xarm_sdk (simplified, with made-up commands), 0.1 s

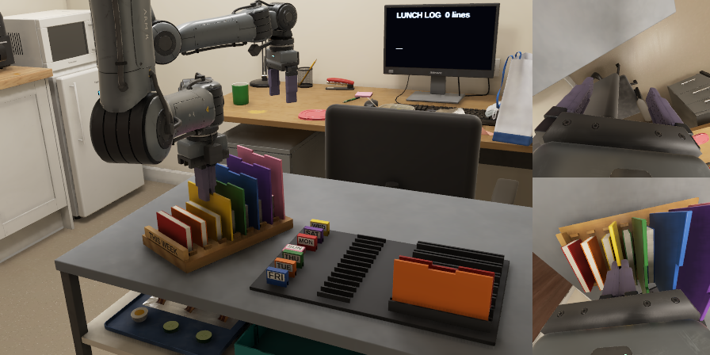R 210 19 946, 0 0 -100, 96 27 0, 4. L 555 350 1048, 0 0 -100, 0 100 0, 94. Base. Camera -128 -1056 1410, 38 85 -36, 91 -42 -4
right.set_servo_cartesian([209.9, 18.8, 946.2, -179.9, 0.1, 105.6])
right.set_gripper_position(36)
left.set_servo_cartesian([554.8, 349.7, 1047.8, -180.0, 0.0, 180.0])
left.set_gripper_position(850)
base.move(0.0, 0.0, 0.0)

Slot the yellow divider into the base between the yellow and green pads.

right.set_servo_cartesian([209.9, 18.6, 946.3, -180.0, 0.2, 105.6])
right.set_gripper_position(180)
left.set_servo_cartesian([554.8, 349.7, 1047.9, -180.0, 0.0, 180.0])
